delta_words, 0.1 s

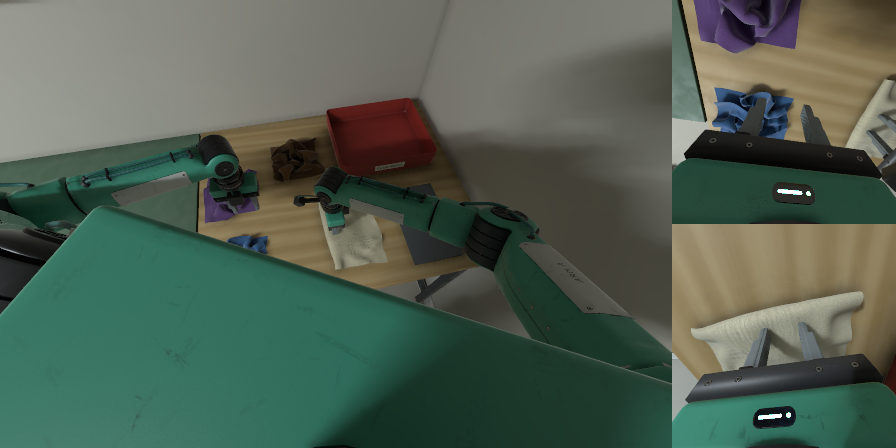R -7 742 389, 1 100 0, -20 0 98, 40. L -258 648 396, -1 100 0, 98 1 20, 50. Base. Head 18 62. Camera 778, 0 88 47, 100 0 0

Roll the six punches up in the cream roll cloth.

R left 4 down 2 near 1 tipaway 0 L right 0 E499500
